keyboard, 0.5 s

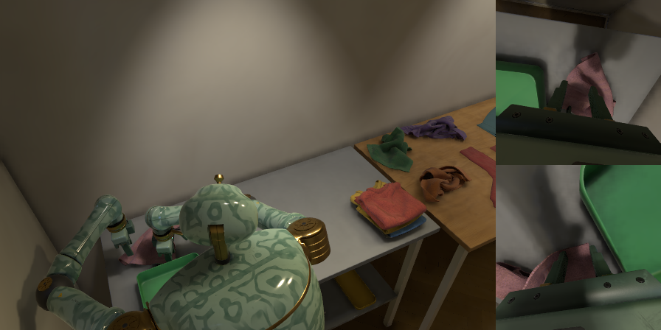R -345 1137 854, 0 100 0, 6 0 -100, 42. L -477 1058 840, 6 100 3, -31 -2 95, 41. Base. Camera 1152, -4 64 77, 100 6 0

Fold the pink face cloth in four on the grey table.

R> f1 w5 x13
